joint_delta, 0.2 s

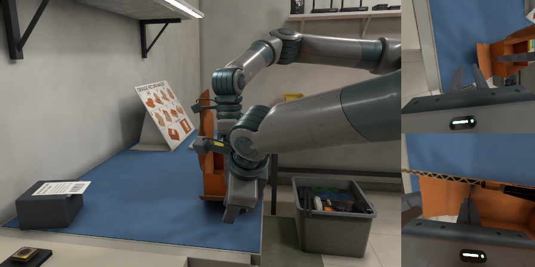R joints 99 -5 -113 68 -69 67 -114, 638 147 56, -2 10 -99, 2 -99 -10, 4. L joints 96 64 -113 101 -64 43 -152, 623 306 49, 22 -55 -80, 3 -82 57, 30. Torso joints 641. Base. Camera 562 947 374, 18 -96 -23, -98 -18 -2

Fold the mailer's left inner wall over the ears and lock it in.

R494514498515494487499497 L493493497502491488509500 B500500500
